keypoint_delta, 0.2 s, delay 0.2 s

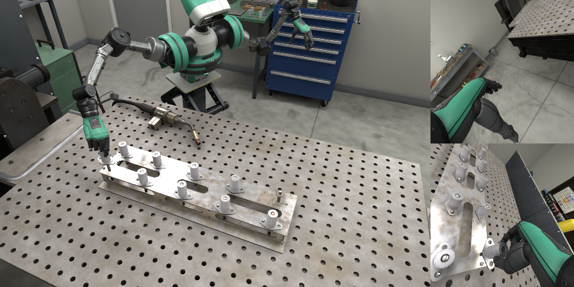R -416 753 849, -10 99 -8, 56 -1 -83, 17, tips 15 24 124, 15 66 125, 6 45 62, -10 42 56, -22 41 51. L 480 685 1691, 0 100 0, -68 0 73, 96, tips 15 12 123, 21 -106 124, 4 -106 125, -13 -107 122, -28 -104 102. Base. Camera 916, 0 64 77, 100 0 0

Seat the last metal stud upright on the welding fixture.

R500526500509501487491501512t501517496i502484495m500500500r500500500l501499501 L500500500 B500500500
